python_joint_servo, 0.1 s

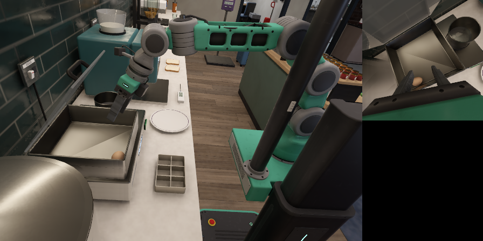R joints -95 13 25 64 0 53 20, 9 640 1145, -3 42 -91, 96 -23 -14, 56. Torso joints 580. Camera -563 489 1539, 81 -8 -57, -2 -99 12
arm.servo_j([-1.649, 0.231, 0.435, 1.111, -0.001, 0.926, 0.343])
arm.gripper.move(0.056)
torso.move(0.580)

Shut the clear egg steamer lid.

arm.servo_j([-1.655, 0.179, 0.432, 1.141, 0.011, 0.937, 0.423])
